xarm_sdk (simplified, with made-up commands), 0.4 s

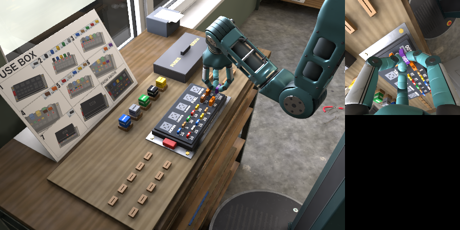R 337 -157 86, -7 3 -100, -32 95 5, 3, tips 0 -7 150, 14 8 153, -6 3 151. Base. Camera 192 638 756, 25 -66 -71, -94 -35 -1
arm.set_servo_cartesian([336.7, -156.5, 86.4, 177.0, -3.2, -161.4])
arm.set_gripper_position(18)
arm.move_thumb(0.0, -6.5, 149.7)
arm.move_index(14.0, 8.1, 152.6)
arm.move_middle(-5.9, 3.4, 150.9)
base.move(0.0, 0.0, 0.0)

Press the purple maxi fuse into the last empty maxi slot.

arm.set_servo_cartesian([337.2, -154.6, 82.9, 176.2, -3.5, -161.2])
arm.set_gripper_position(109)
arm.move_thumb(0.0, 11.6, 138.1)
arm.move_index(-16.5, -9.6, 129.1)
arm.move_middle(19.8, -11.4, 129.2)
base.move(-0.2, 0.0, 0.0)
